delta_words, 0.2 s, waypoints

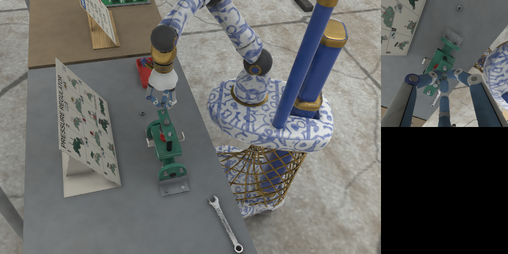R -38 809 799, 0 100 0, 96 1 28, 13, tips 0 -14 146, 13 7 146, -13 7 146. Base. Camera 1063, 5 76 65, 100 -7 0

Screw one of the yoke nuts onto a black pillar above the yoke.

R down 2 cw 1 close 12t500504498i495498497m506497497 B500500500
